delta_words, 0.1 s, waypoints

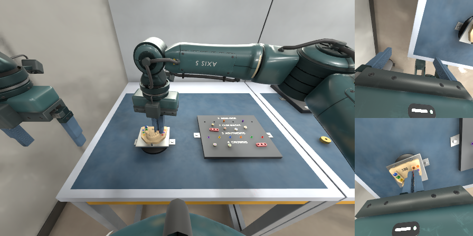R -56 288 294, -2 100 0, 99 2 -14, 4. L -276 228 197, 0 100 0, 100 0 0, 110. Base. Head 0 40. Camera 352, 0 64 77, 100 0 0

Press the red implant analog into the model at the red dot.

R right 0 tipaway 0 open 10 L right 0 B500500500 E501500
